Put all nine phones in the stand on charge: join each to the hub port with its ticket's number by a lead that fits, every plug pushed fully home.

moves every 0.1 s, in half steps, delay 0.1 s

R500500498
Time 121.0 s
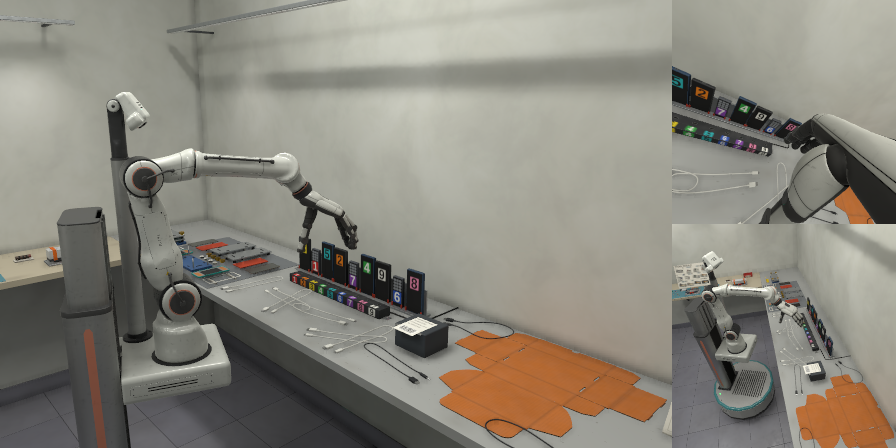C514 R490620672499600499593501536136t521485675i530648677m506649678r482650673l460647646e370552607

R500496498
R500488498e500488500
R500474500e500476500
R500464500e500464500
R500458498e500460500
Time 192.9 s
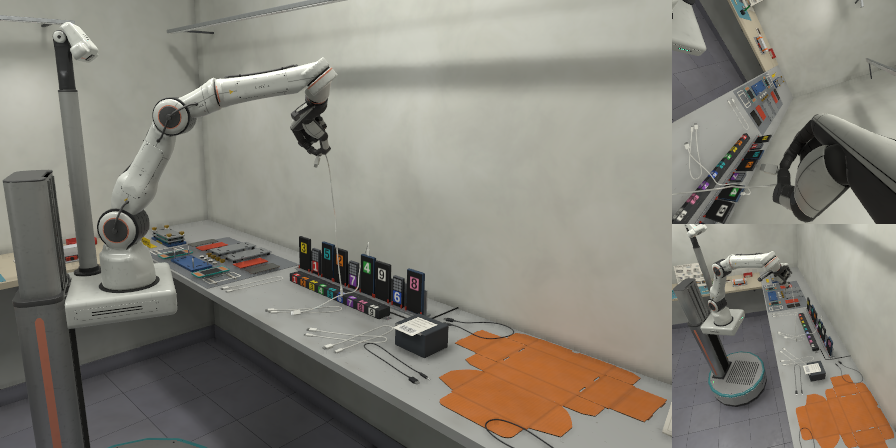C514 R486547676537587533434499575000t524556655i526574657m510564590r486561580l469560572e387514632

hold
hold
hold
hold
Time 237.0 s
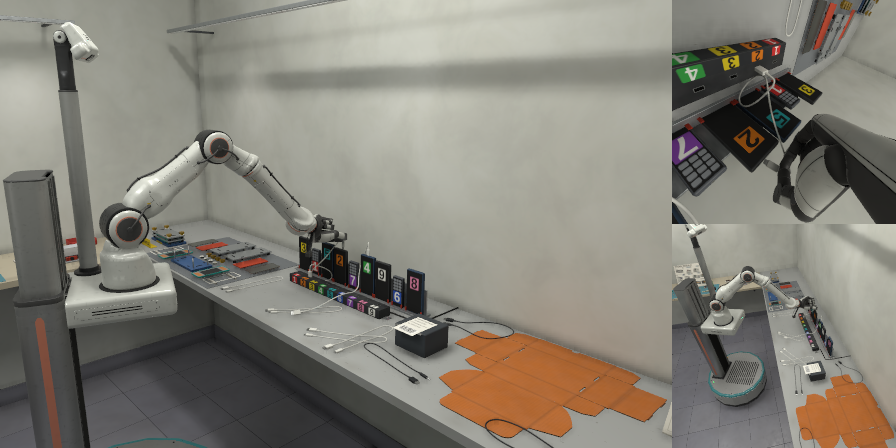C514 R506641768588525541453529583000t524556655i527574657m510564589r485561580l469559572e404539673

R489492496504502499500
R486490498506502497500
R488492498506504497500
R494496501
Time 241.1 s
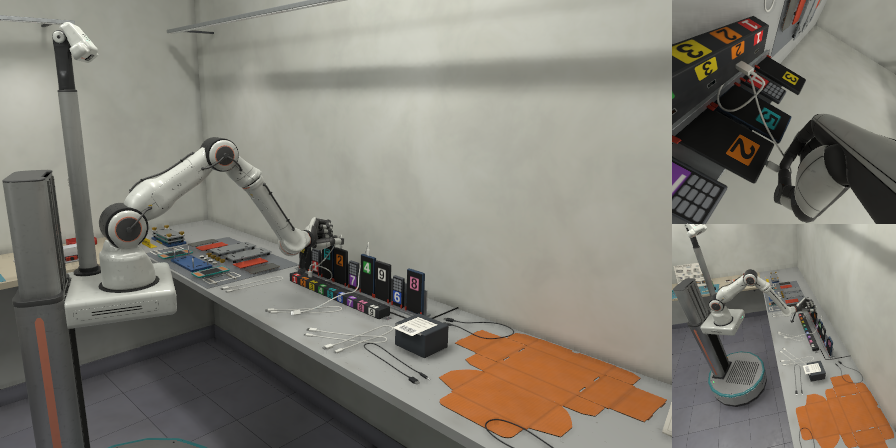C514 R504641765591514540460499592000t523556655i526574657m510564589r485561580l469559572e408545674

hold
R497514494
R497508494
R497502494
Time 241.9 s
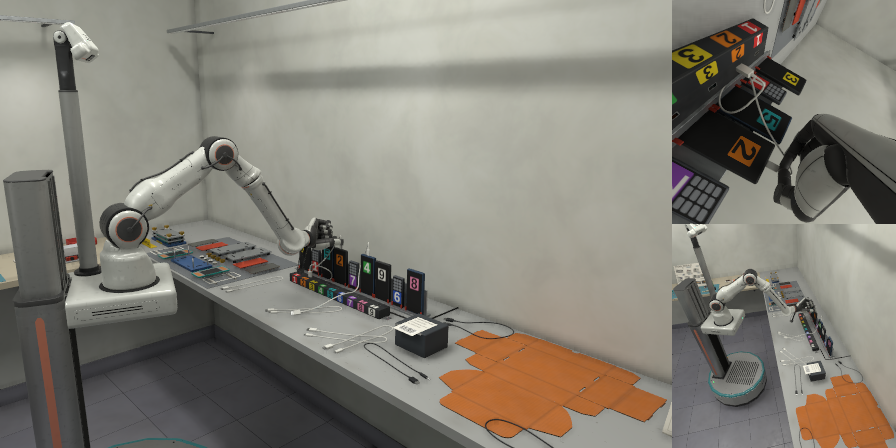C514 R503642764591515539461499592000t523556655i526574657m510564589r485561580l469559572e407544674

Rt503510495
Rt502506496i501495496m500500503r500499502l501499502
Rt502498498i500504498m499498510r501495505l501498505
R497496496t501493499i499510499m499496512r500497511l502496508
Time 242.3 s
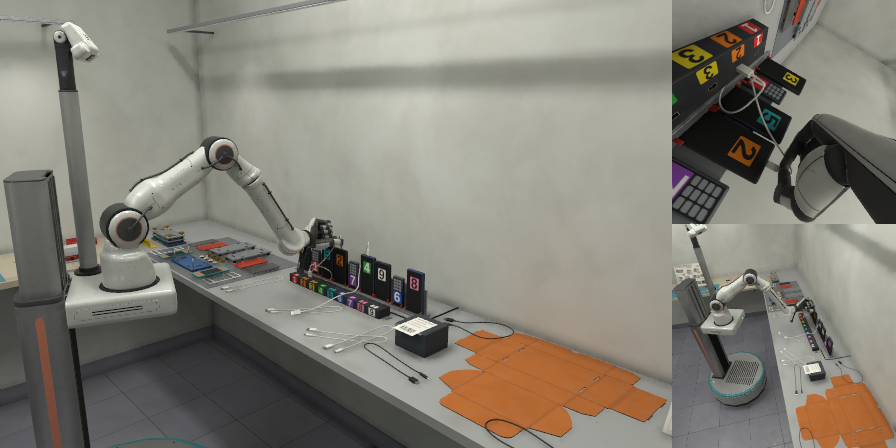C514 R503642764591515539461499592000t523556655i526574657m510564591r486560581l469559574e407544674

Rt501492500i499510500m499499511r500498510l501498509
Rm500501507l500499506
Rm500500503r500500503
Rm500500502r500500502l500500502
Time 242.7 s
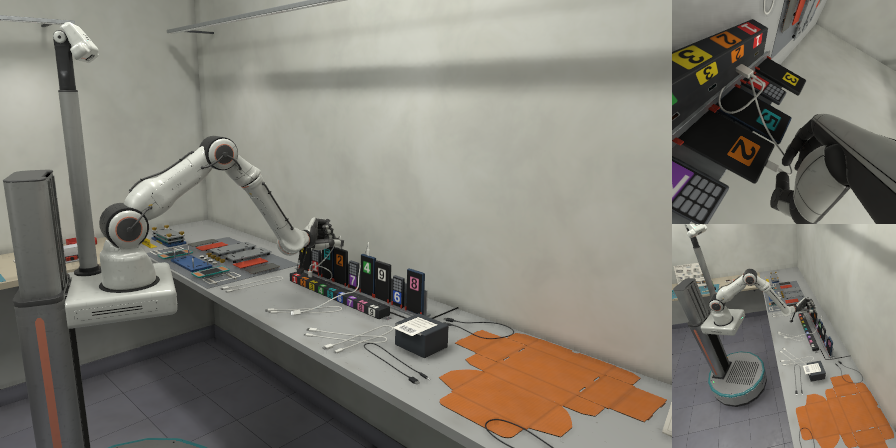C514 R503641764591515539461499592003t524549654i526585656m509562604r486557592l469555583e407544674

hold
R497496496m500501501
R495494495
R489492494
R482488491
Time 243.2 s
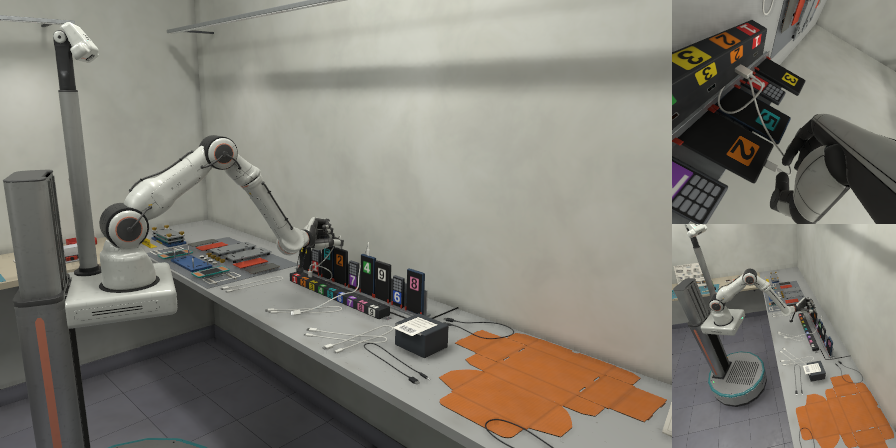C514 R503641764591515539461499592004t524548654i526585656m509562605r486557594l469555585e407543674

R467474483500500502500
R455464475501500506500
R451470461499500520500
R453488449500500536500
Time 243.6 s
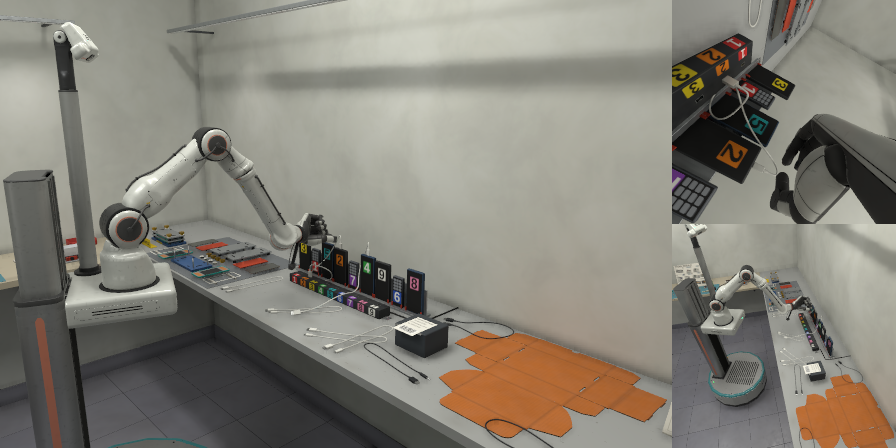C514 R495636760590519539461497592004t524548654i526585656m509562605r486557594l469555585e402537672

R460504441499502547500
R466518441500504551500
R468524436498506553500
R465530433498506553500
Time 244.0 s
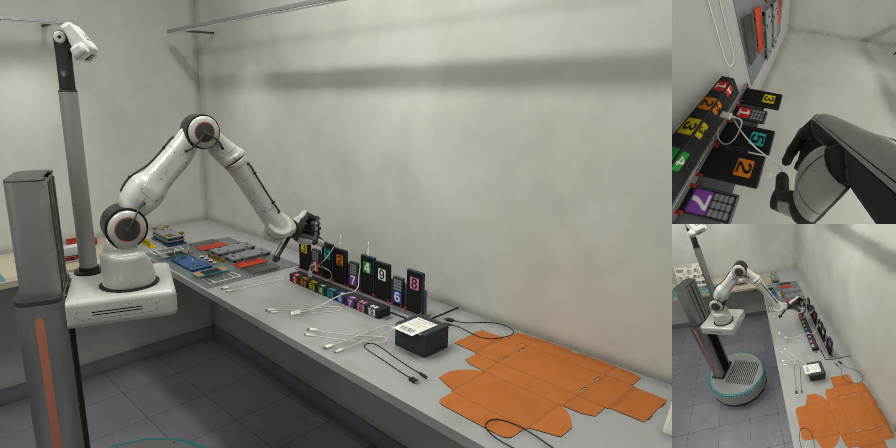C514 R486639748579548537466485593004t525548654i526585656m509562605r486557594l469555585e396526663

R467532432498506553500
R467536430496506551500
R464538429496508549500
R462540427496508549500
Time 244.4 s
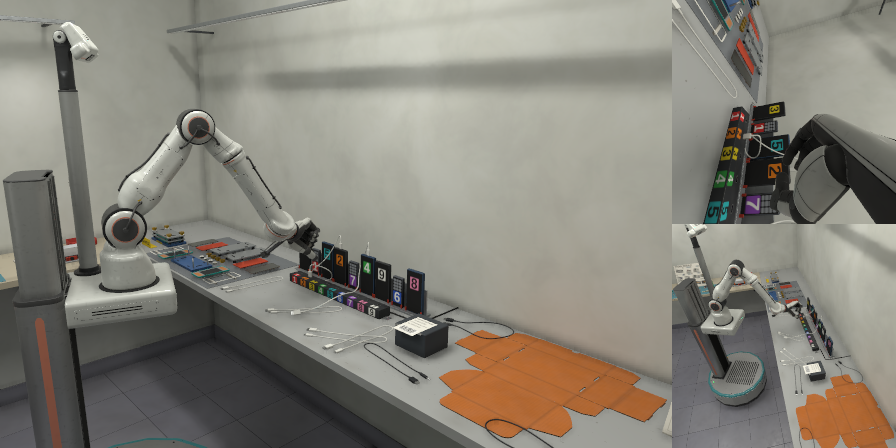C514 R477648733558574533477475594004t525548654i526585656m509562605r486557594l469555585e395522656

R464540427494508550500
R466540428491508548500
R464540427490508550500
R462542427490506550500
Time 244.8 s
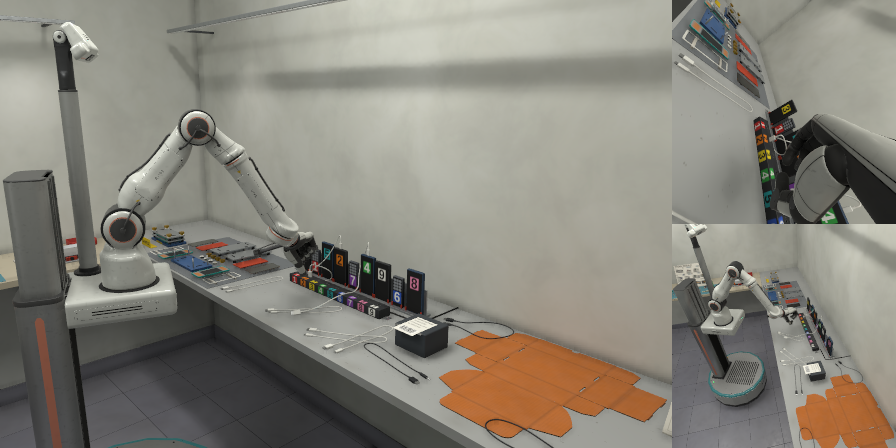C514 R468658718529592527492474596004t525548654i526585656m509562605r486557594l469555585e398523650

R462542429489504548500
R465544431487500547500
R467546434485494545500
R468548440485492543500
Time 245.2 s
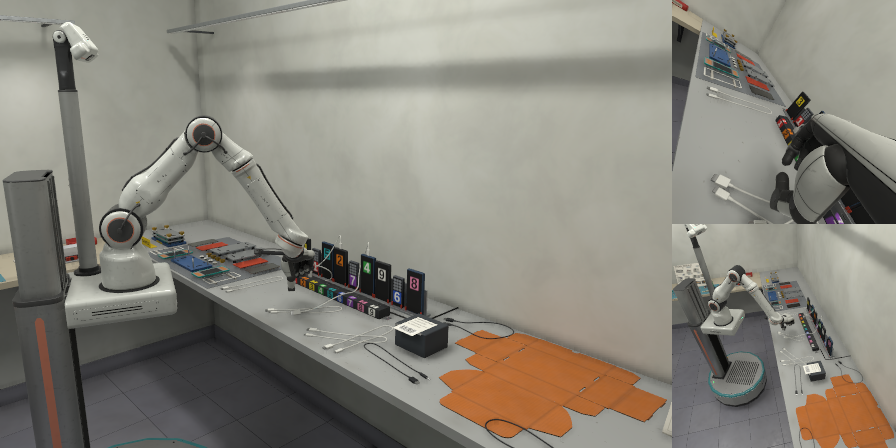C514 R458668703496598520502480598004t525548654i526585656m509562605r486557594l469555585e404527645

R477550457485492533500
R483552470487492522500
R490542485
R495528495
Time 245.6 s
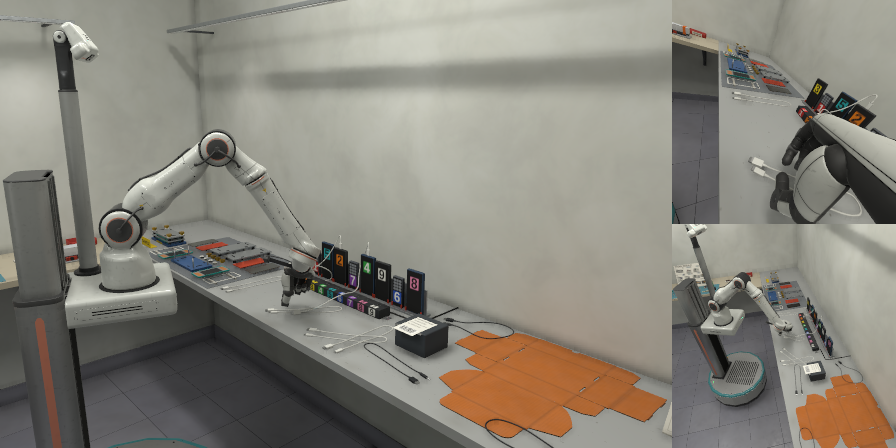C514 R452678694474596511499489599004t525548654i526585656m509562605r486557594l469555585e414537644

R498514498498500500500
R500506500
R500502500
hold
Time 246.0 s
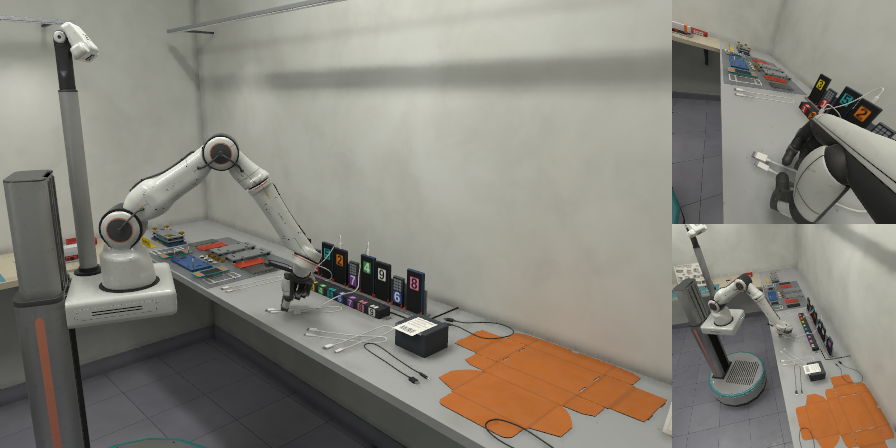C514 R452682694473596510499490599004t525548654i526585656m509562605r486557594l469555585e416540644

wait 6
R498500500
hold
hold
hold
R492504503
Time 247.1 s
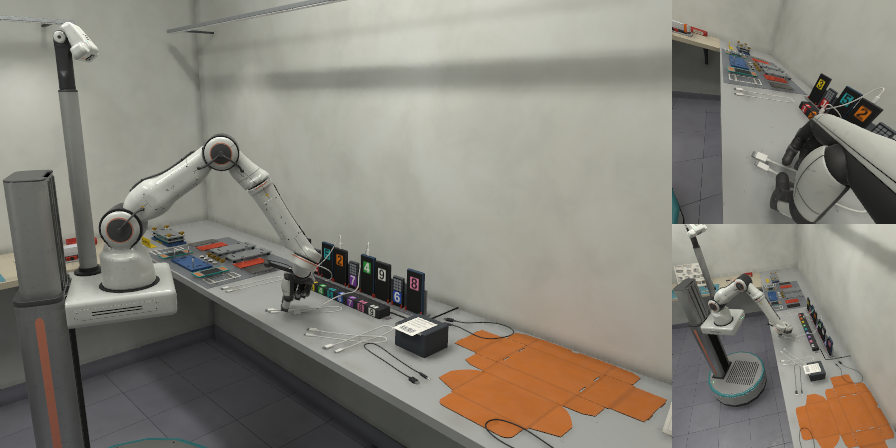C514 R452682694474596510499490599004t525548654i526585656m509562605r486557594l469555585e416540645

R485508506
R481510507502500498500
R483508507
R488504504
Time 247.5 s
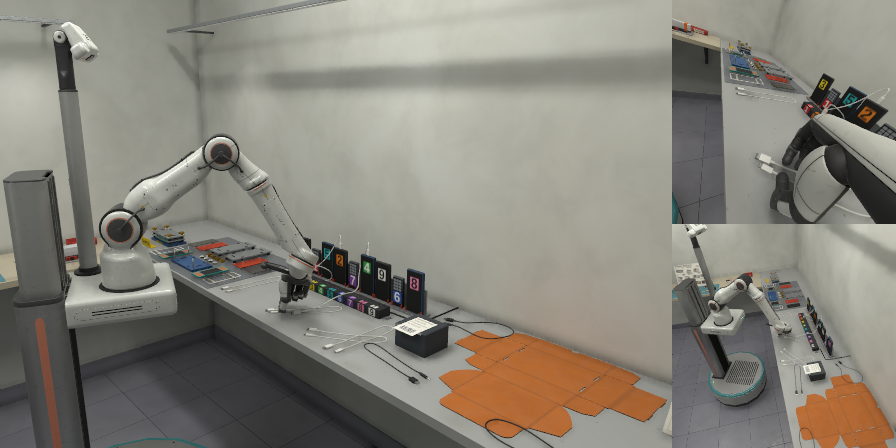C514 R449684695474596510499489599004t525548654i526585656m509562605r486557594l469555585e416540645

R494502503
R496500501
hold
hold
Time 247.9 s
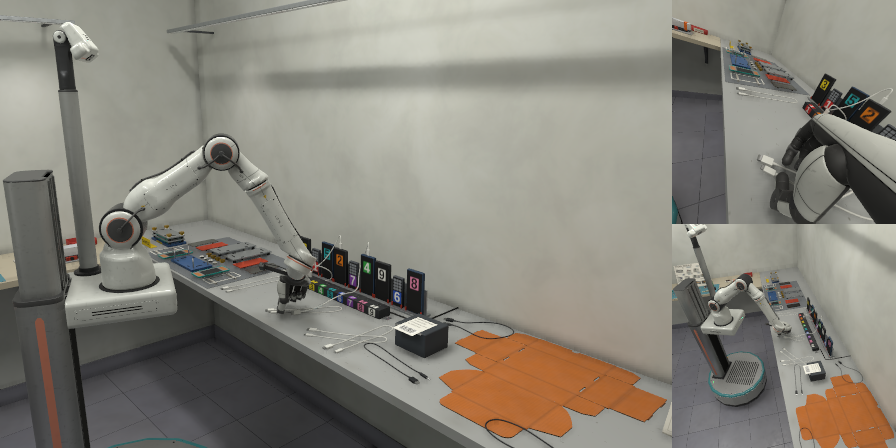C514 R448684696475596510499489599004t525548654i526585656m509562605r486557594l469555585e416540646

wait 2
R498500498
R498504498
R498508498
R500510498500502502500
R500508498
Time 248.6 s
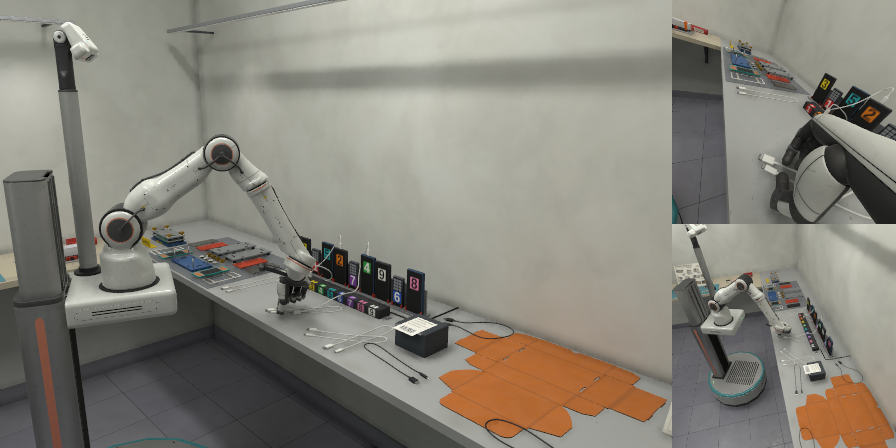C514 R448686696474596510499489599004t525548654i526585656m509562605r486557594l469555585e416541646

R500508498
R498508498
R498508498
R500508500
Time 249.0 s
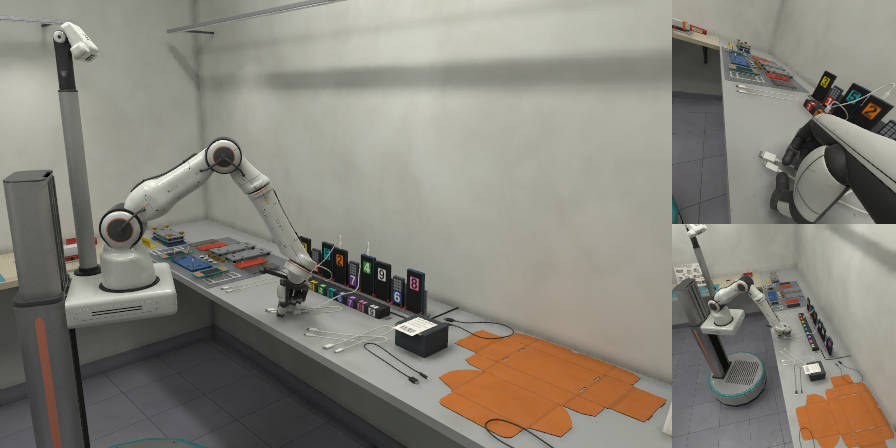C514 R448688696473596510500489599004t525548654i526585656m509562605r486557594l469555585e417543646

R498498498
R498496500t499500501
R498498500
hold
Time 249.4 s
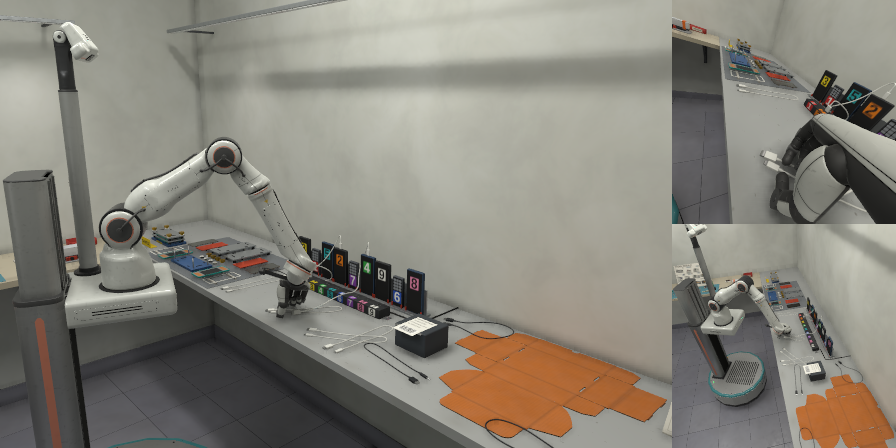C514 R448688696474596510500489599004t525548654i526585656m509562605r486557594l469555585e417543646

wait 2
Rt500501500i500499500
Rt500505500i500496500
Ri500495500
Ri501495500
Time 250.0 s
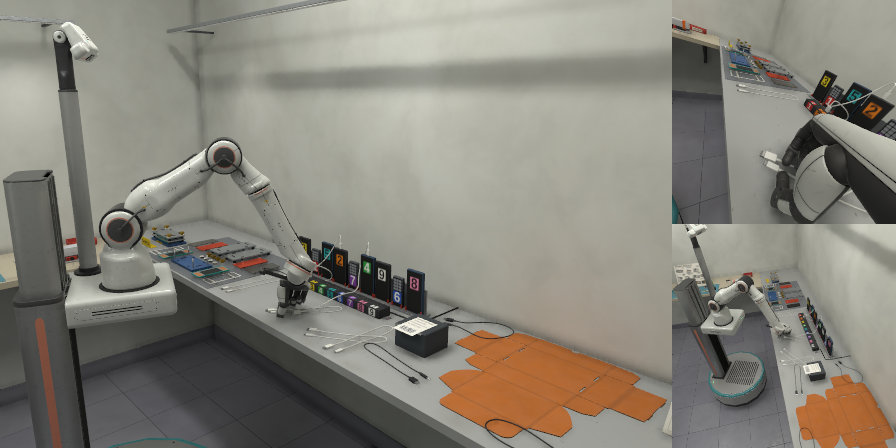C514 R448688696474596510500489599000t525552654i526583657m509562605r486557594l469555585e417543646

Rt500503500i501495500
Ri501495500
Rt500503500i500495500
Rt500504500i500495500
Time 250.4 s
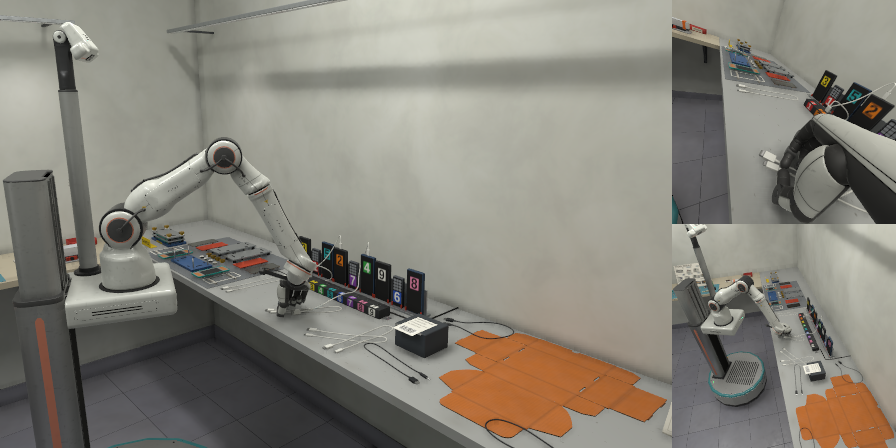C514 R448688696474596510500489599000t525555655i527577657m509562606r486557594l469555585e417543646

Rt500500499i500499500
Rt500504498i500496498m500500498r500500498l501500498
Rt501507497i502492496m500499495r500500496l501501496
Rt501509496i502491495r500500496
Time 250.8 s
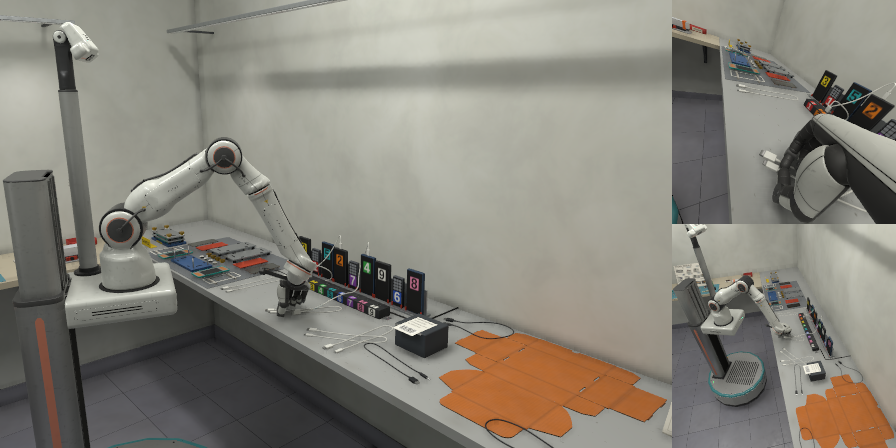C514 R448688696474596510500489599000t524556654i526575657m509562604r486557593l470556584e417543646

Rm500500495r500500496l501501496
Ri501491495m500500495r500500496l501501497
Rt501509496m500500496r500500496l501501497
Rm500500496r500501496l500501497
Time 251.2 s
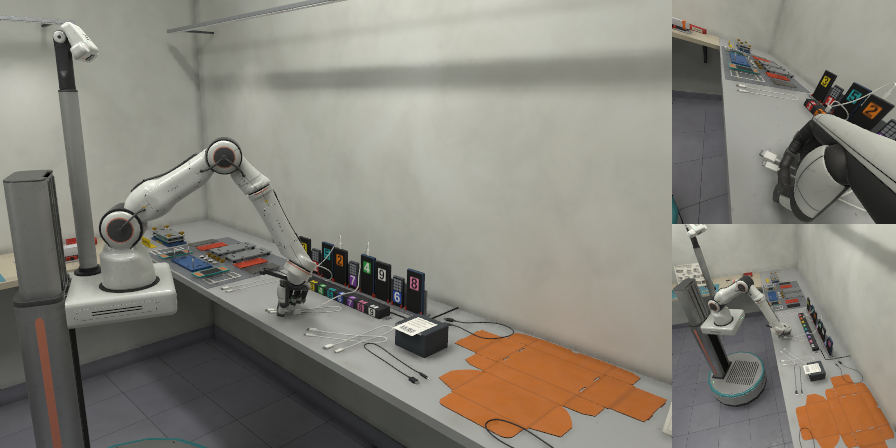C514 R448688696474596510500489599000t524557654i527575657m509561597r486557587l470557579e417543646

Rm500500496r500501496l500501497
Rm500500496r500501496l500501497
Rm500501496r499501497l500501497
hold
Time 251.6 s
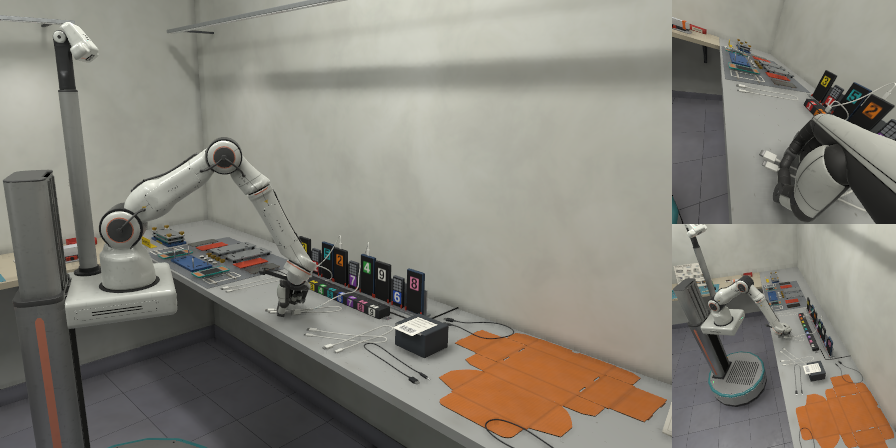C514 R448688696474596510500489599000t524557655i527575657m509561592r486558582l470559575e417543646

R500492500m500502498r499502498l500501498
R500478500
R500462500
R501444504500498498500r500502499
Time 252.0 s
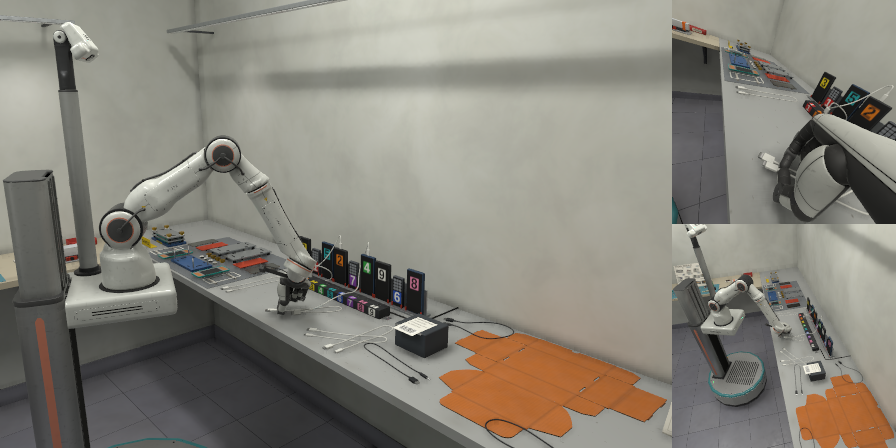C514 R448685696474596511500489599000t524557655i527575657m509564589r486560580l469560572e417541646

R504428514501494496500
R508416525505490493500
R514410536507486491500
R516408540508484489500
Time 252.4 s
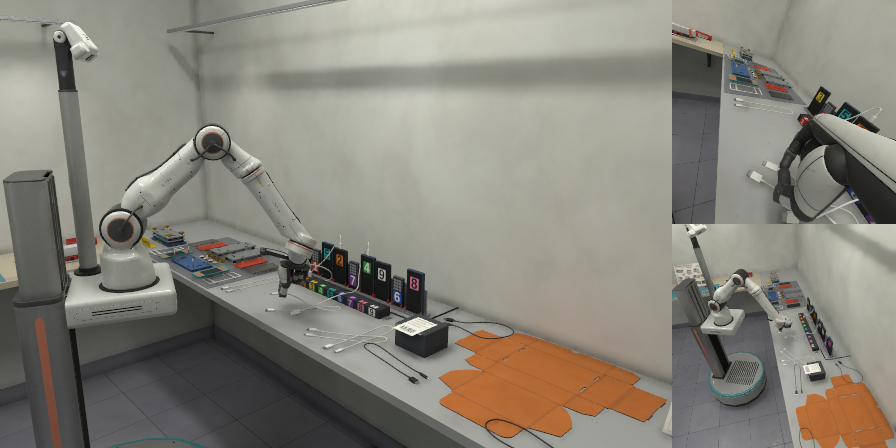C514 R450669700478597511494487599000t524557655i527575657m509564589r486561579l469560572e410533646

R514406538508482487500
R509404533508482487500
R504402528510484488500
R499400520510486488500
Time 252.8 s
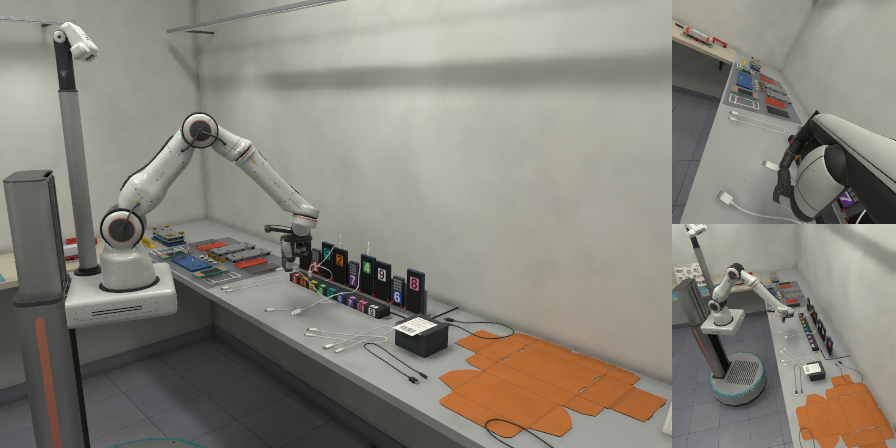C514 R454649708487598514480483596000t524557655i527575657m509564589r486561579l469560572e400524647

R496398515508486487500
R491396507506486487500
R490396504506486487500
R490396502508488487500
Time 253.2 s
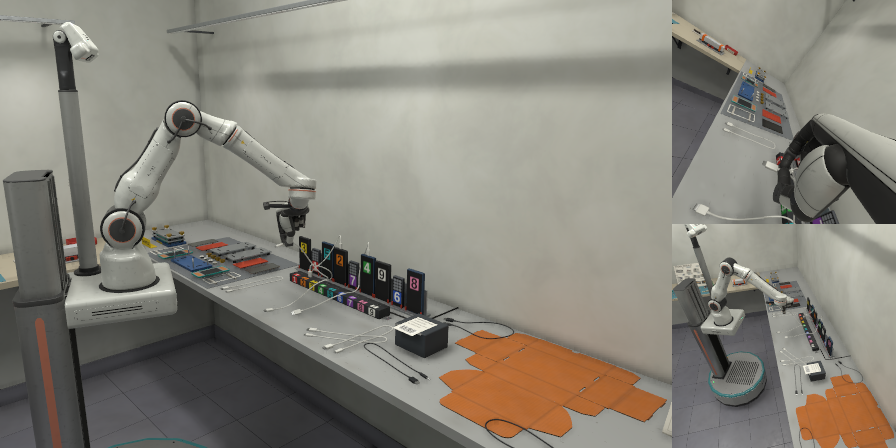C514 R453627712496598519468481593000t524557655i527575657m509564589r486561579l469560572e389516646

R490398500506488487500
R489396498506488485500
R489396498505488483500
R491398497505488483500
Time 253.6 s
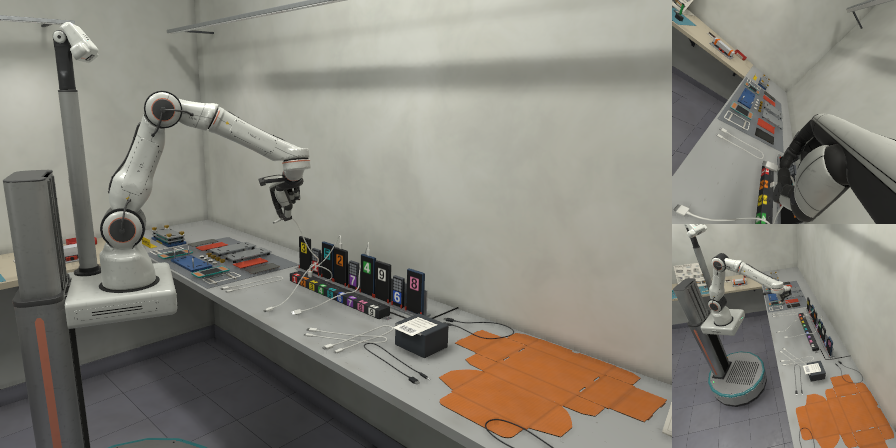C514 R452604712506597524457481588000t524557655i527575657m509564589r486561579l469560572e377509642

R492398499503486483500
R494398499503486481500
R494396499503488479500
R493396497503488479500
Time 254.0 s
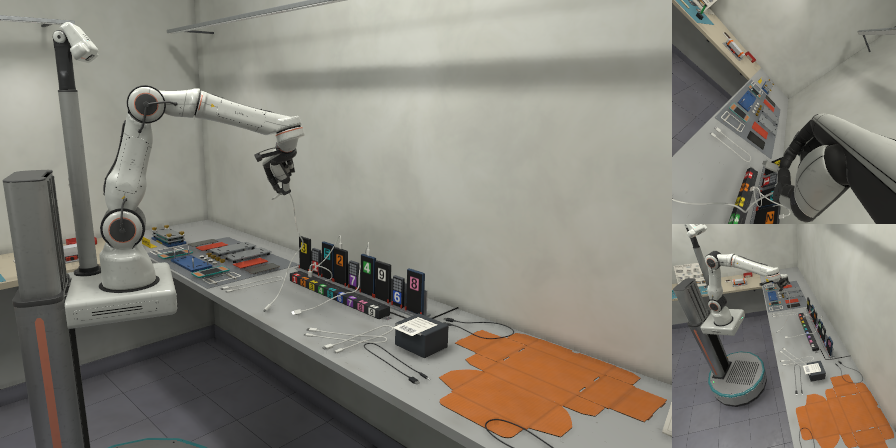C514 R452582712518595527447486583000t524557655i527575657m509564589r486561579l469560572e366506639

R494398499503488479500
R496402499501488480500
R496410499501490482500
R495424497501490484500
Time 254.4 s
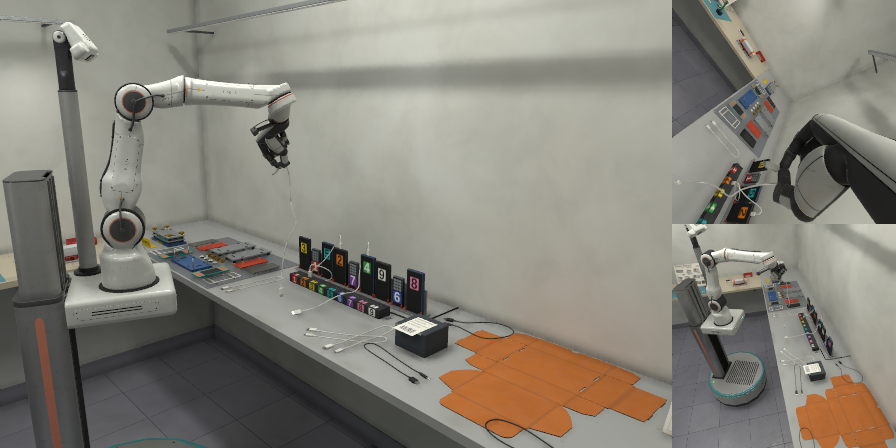C514 R451560713530590531438494578000t524557655i527575657m509564589r486561579l469560572e359504637

R496440499500492488500
R498460498501496492500
R498474498501498494500
R498484498
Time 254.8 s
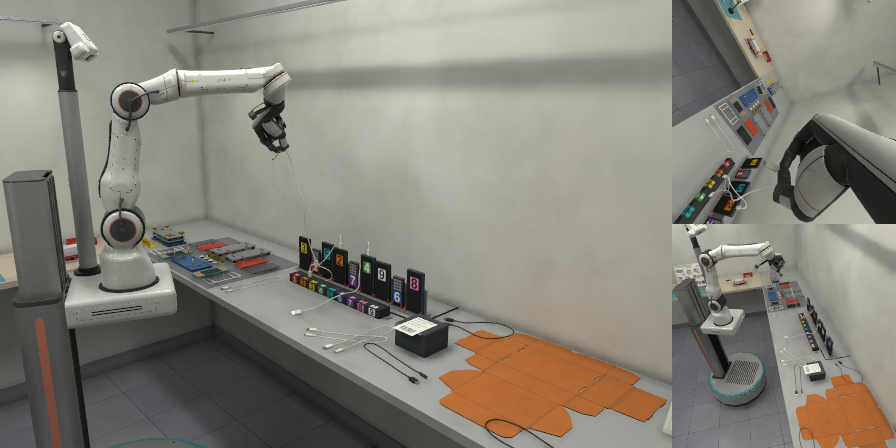C514 R451548713537587533434500575000t524557655i527575657m509564589r486561579l469560572e356504637

R498490498
R500498498500498500500
hold
hold
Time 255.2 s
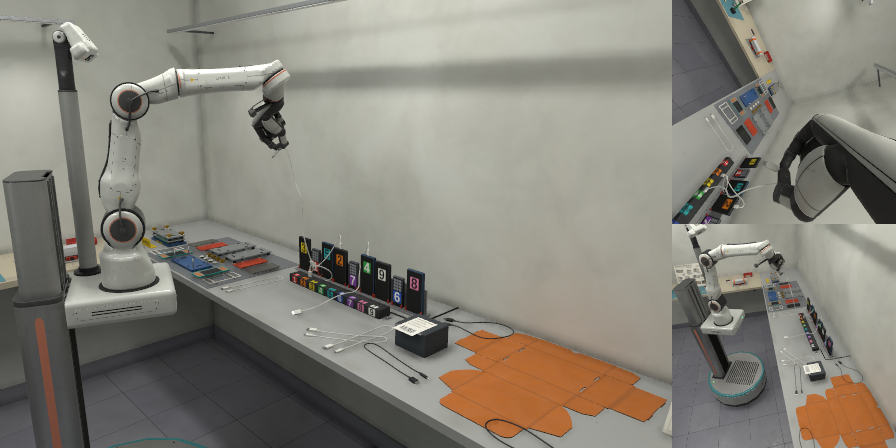C514 R451547713537587533433500574000t524557655i527575657m509564589r486561579l469560572e356504637

hold
hold
hold
hold
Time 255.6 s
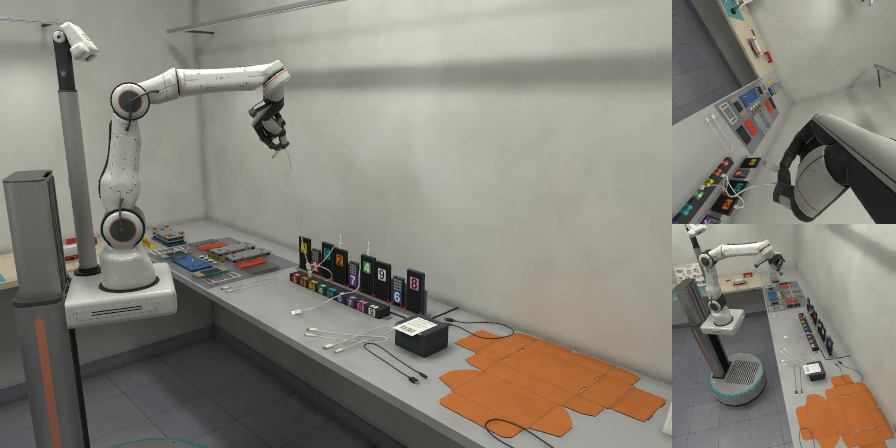C514 R451547713537587533433500574000t524557655i527575657m509564589r486561579l469560572e356504637

hold
hold
hold
hold
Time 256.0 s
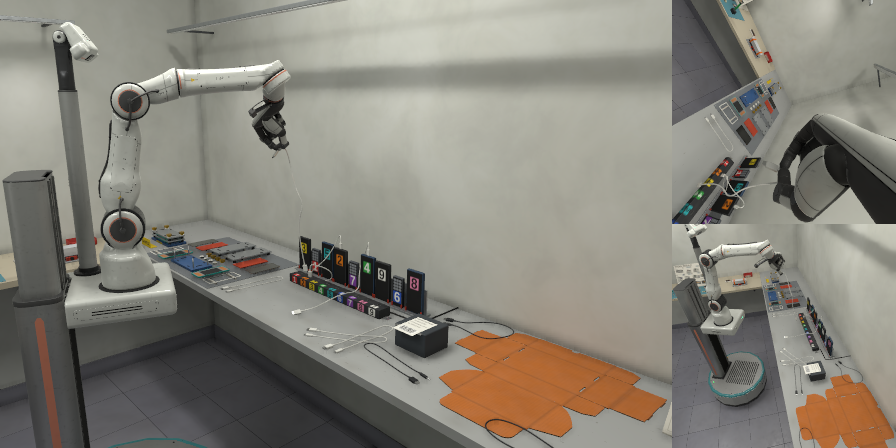C514 R451547713537587533433500574000t524557655i527575657m509564589r486561579l469560572e356504637

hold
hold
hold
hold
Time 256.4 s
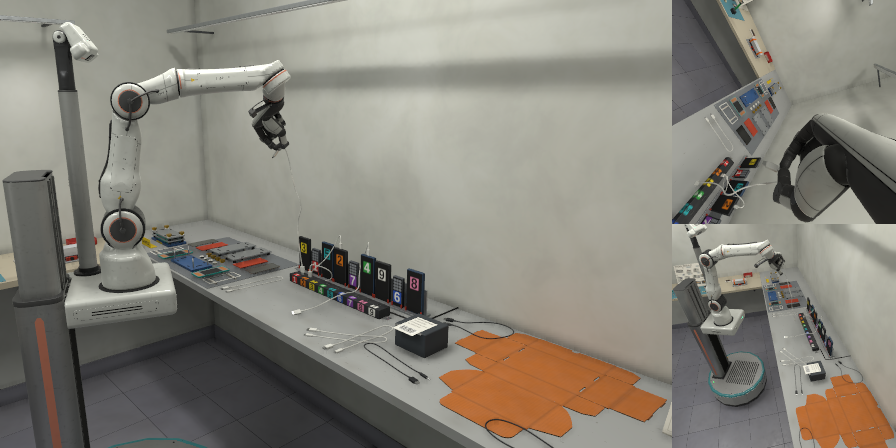C514 R451547713537587533433500574000t524557655i527575657m509564589r486561579l469560572e356504637

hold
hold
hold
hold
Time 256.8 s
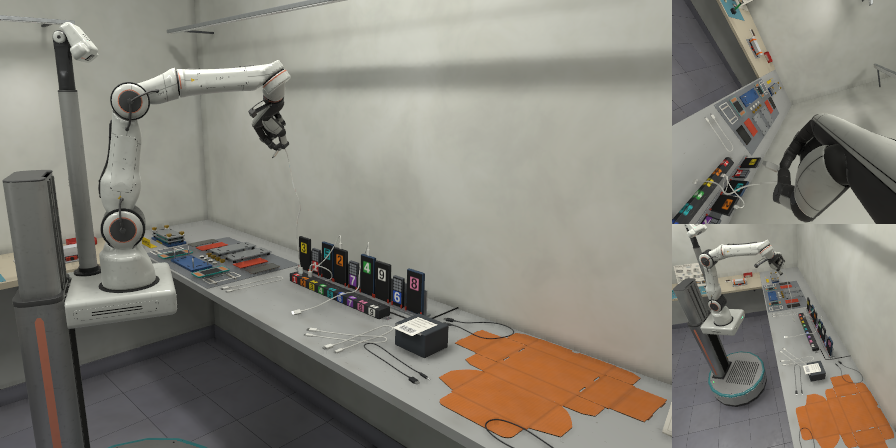C514 R451547713537587533433500574000t524557655i527575657m509564589r486561579l469560572e356504637

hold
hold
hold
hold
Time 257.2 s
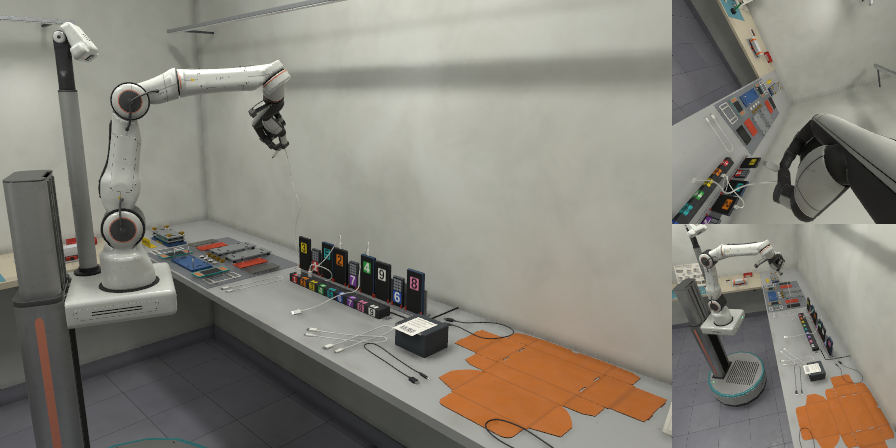C514 R451547713537587533433500574000t524557655i527575657m509564589r486561579l469560572e356504637

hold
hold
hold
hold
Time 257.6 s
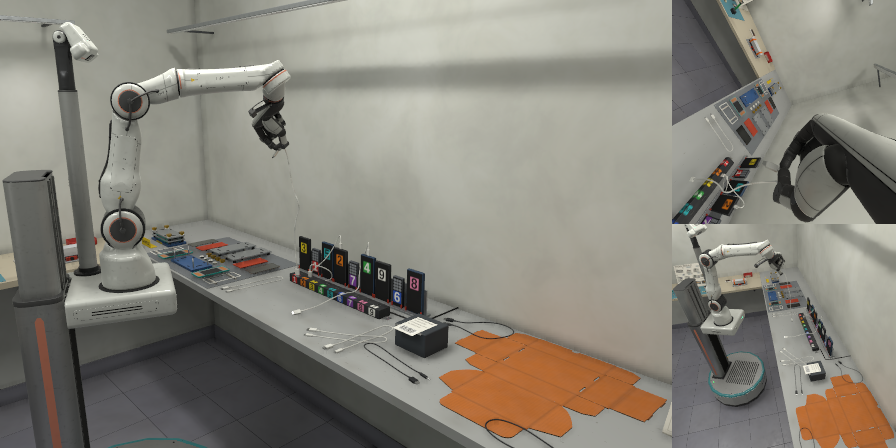C514 R451547713537587533433500574000t524557655i527575657m509564589r486561579l469560572e356504637

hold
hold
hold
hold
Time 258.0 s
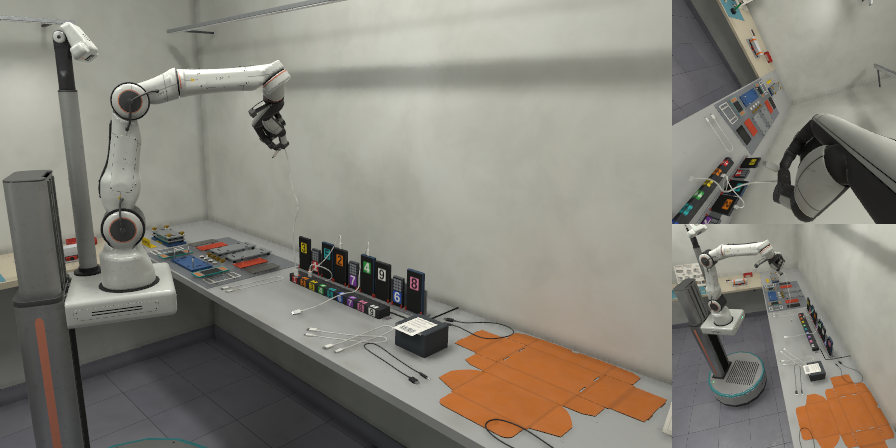C514 R451547713537587533433500574000t524557655i527575657m509564589r486561579l469560572e356504637

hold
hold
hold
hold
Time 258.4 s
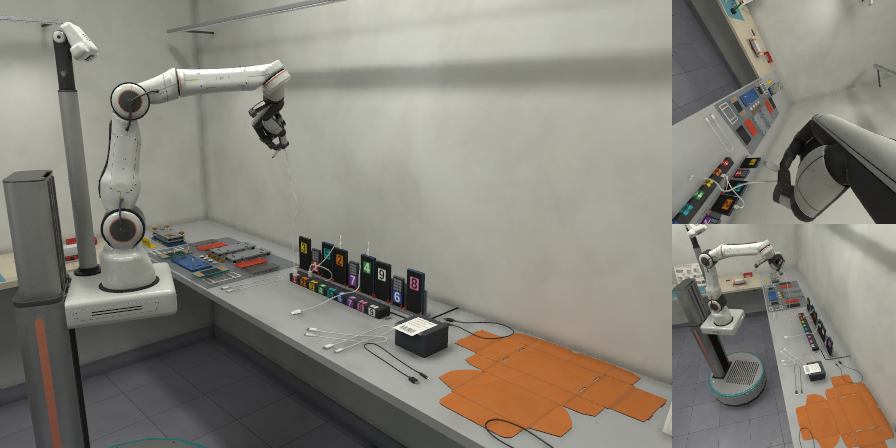C514 R451547713537587533433500574000t524557655i527575657m509564589r486561579l469560572e356504637

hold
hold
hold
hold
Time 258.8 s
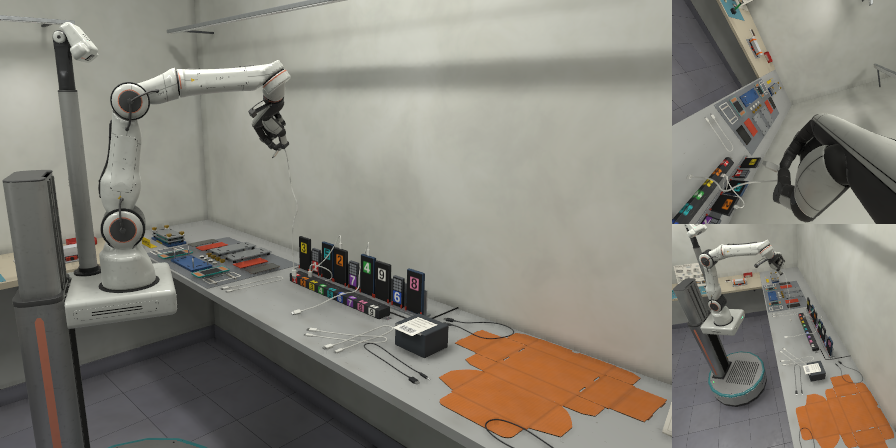C514 R451547713537587533433500574000t524557655i527575657m509564589r486561579l469560572e356504637

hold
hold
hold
R489500498
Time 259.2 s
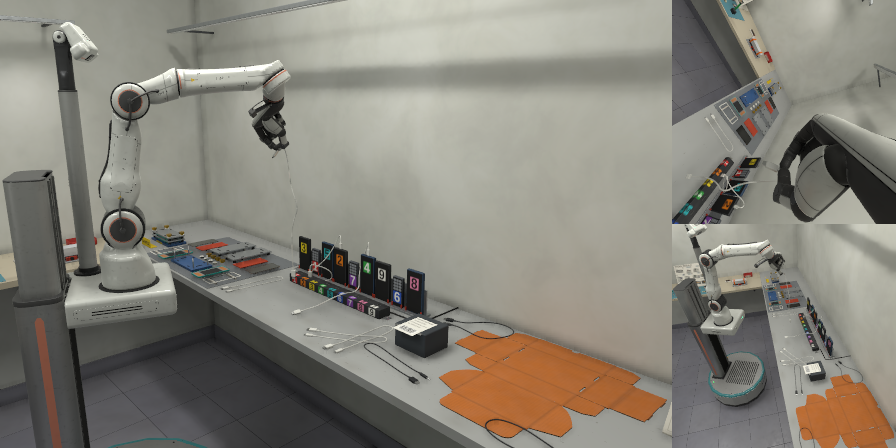C514 R451547713537587533433500574000t524557655i527575657m509564589r486561579l469560572e356504637

R482506499502502498500
R471516498
R463530498
R457546497502500500500
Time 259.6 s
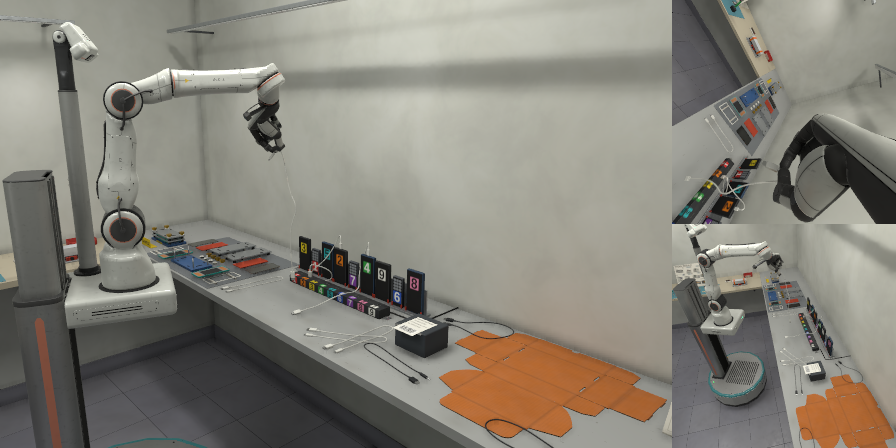C514 R447549713538586533434501575000t524557655i527575657m509564589r486561579l469560572e352503635

R453556497
R459556498
R465552499498500502500
R475540498
